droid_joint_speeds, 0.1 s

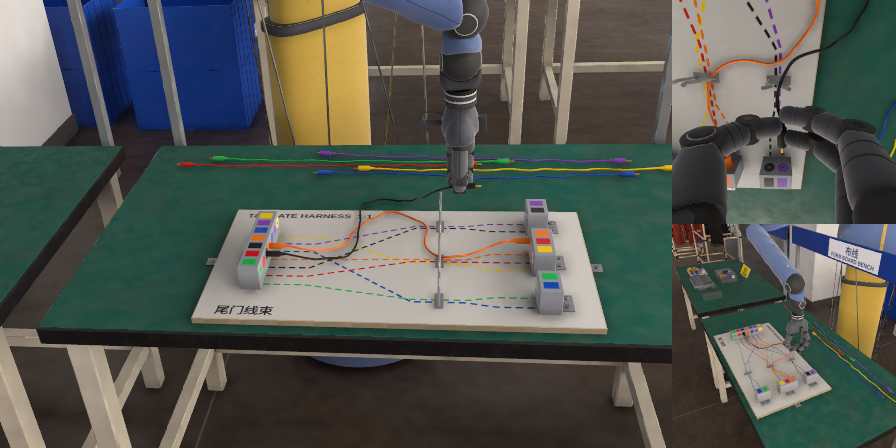R joints 80 45 -110 98 -63 -12 9, 711 -296 102, 1 1 -100, -68 73 0, 0, tips 0 -14 159, 15 4 160, -15 12 161. Torso joints 940. Base. Camera 1666 -1317 882, -68 51 -52, 62 78 -6

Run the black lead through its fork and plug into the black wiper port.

[-0.26, 0.30, 0.08, 0.11, 0.74, -0.22, -0.39, 1.00, 0.000, 0.000, 0.000, 0.000, 0.000, 0.000, 0.000, -0.007, -0.014, 0.000, 0.000, 0.000, 0.00]
